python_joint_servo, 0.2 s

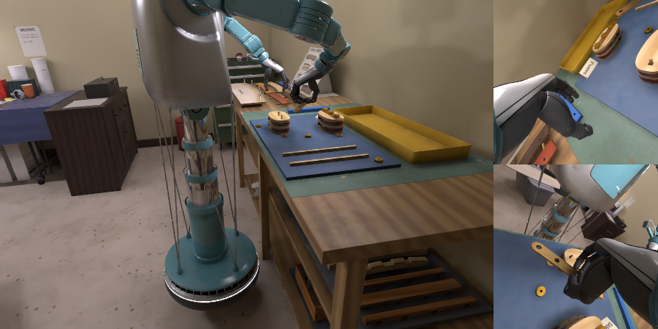R joints 68 45 -88 87 112 -74 -96, 382 -199 997, 1 0 -100, -62 78 0, 3, tips 18 31 107, 20 62 110, 6 36 101. L joints 85 45 -117 115 32 -43 69, 429 134 1000, 0 0 -100, -85 53 0, 63, tips 15 -7 124, 22 -86 126, 4 -85 126. Torso joints 466. Base. Camera -218 -1164 1266, 32 85 -41, 93 -37 -5
right.servo_j([1.192, 0.792, -1.537, 1.518, 1.959, -1.296, -1.671])
right.gripper.move(0.003)
right.move_thumb(0.018, 0.031, 0.107)
right.move_index(0.020, 0.062, 0.110)
right.move_middle(0.006, 0.036, 0.101)
left.servo_j([1.487, 0.778, -2.044, 2.008, 0.550, -0.743, 1.202])
left.gripper.move(0.063)
left.move_thumb(0.015, -0.007, 0.124)
left.move_index(0.022, -0.086, 0.126)
left.move_middle(0.004, -0.085, 0.126)
torso.move(0.466)
base.move(0.000, 0.000, 0.000)

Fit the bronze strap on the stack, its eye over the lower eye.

right.servo_j([1.204, 0.649, -1.561, 1.494, 1.917, -1.416, -1.782])
right.gripper.move(0.000)
right.move_thumb(0.017, 0.036, 0.103)
right.move_index(0.020, 0.053, 0.105)
right.move_middle(0.006, 0.037, 0.103)
left.servo_j([1.487, 0.779, -2.044, 2.009, 0.550, -0.742, 1.202])
left.gripper.move(0.064)
left.move_middle(0.004, -0.086, 0.126)
